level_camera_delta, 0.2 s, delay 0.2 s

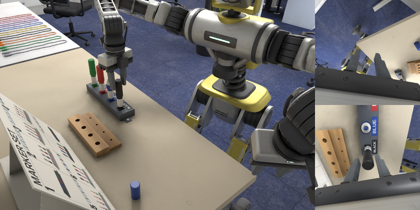R -136 465 795, 0 100 0, 67 0 74, 38. L 218 391 343, 4 92 38, -99 0 11, 35. Base. Camera 601, 0 57 82, 100 -1 0

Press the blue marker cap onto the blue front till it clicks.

R506452468502487502504 L500500500 B500500500
